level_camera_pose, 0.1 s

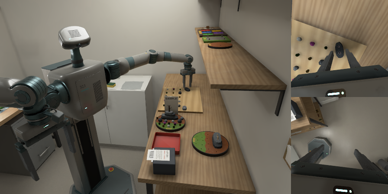R -331 457 481, 0 100 0, -55 0 -83, 128. L 346 725 1660, 0 100 0, 96 0 29, 51. Base. Camera 780, -3 44 90, 100 6 0
R417614370500600500445500417128 L587681665500600500596500529051 B500500500

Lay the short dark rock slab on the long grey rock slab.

L586681665
